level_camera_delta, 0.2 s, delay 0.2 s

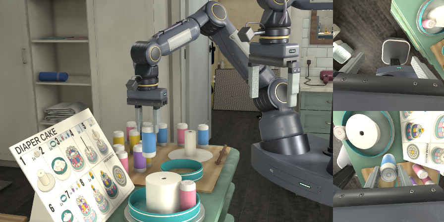R -62 348 1256, -1 100 0, -94 0 35, 40. L 234 200 968, 0 100 0, -50 0 87, 110. Base. Camera 576, 0 23 97, 100 2 0

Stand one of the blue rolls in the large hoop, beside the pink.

R541500406500483500493 L500500500500500500500 B500500500
